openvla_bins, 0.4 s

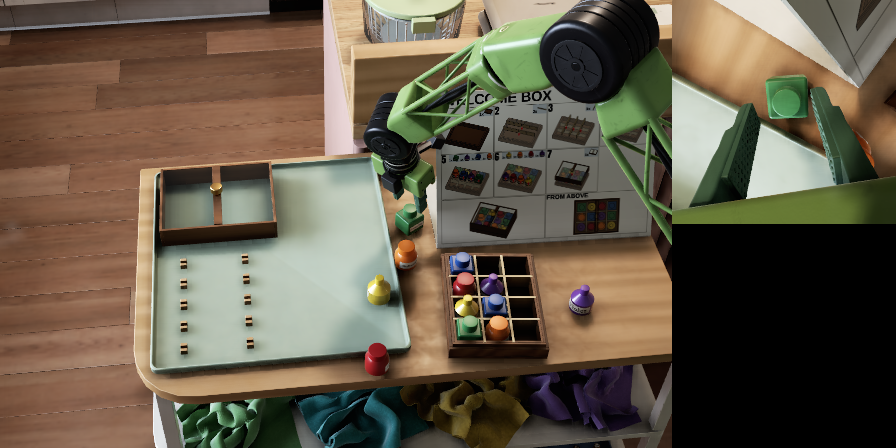R 143 -43 1934, 18 52 83, 75 48 -46, 46. Base. Camera 1436, 0 -69 -72

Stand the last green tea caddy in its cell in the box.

128 129 130 128 129 129 112 128 128 128
